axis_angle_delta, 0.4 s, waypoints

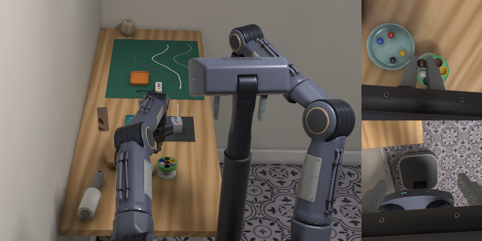R 440 -70 1283, 0 0 -100, 0 -100 0, 110. L 743 151 957, 27 -1 -96, 39 -91 12, 13. Camera -956 162 2130, 85 -5 -53, -3 -100 4

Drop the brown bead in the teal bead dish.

right position: 0.0 0.0 0.0; rotation: -0.06 -1.00 0.06 0.1
left position: -1.1 5.0 -0.9; rotation: -0.22 0.09 0.97 28.2; gripper: 1.0
